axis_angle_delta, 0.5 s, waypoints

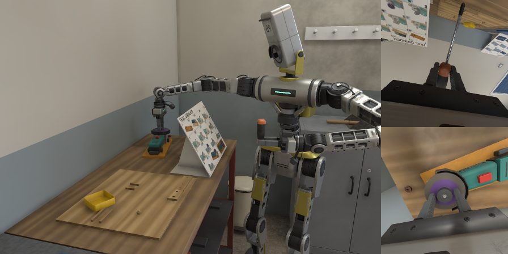R 215 -691 101, 0 0 -100, 89 45 0, 45. L 409 46 215, 50 -87 0, 87 50 -1, 26. Base. Camera 1433 539 584, -74 -61 -27, -63 77 -1

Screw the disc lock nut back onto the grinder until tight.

right position: 0.0 0.1 0.1; rotation: 0.15 -0.06 -0.99 0.2; gripper: 0.0
left position: 0.0 0.0 0.1; rotation: 0.78 0.31 -0.54 0.2; gripper: 0.1
base: 0.0 0.0 0.0
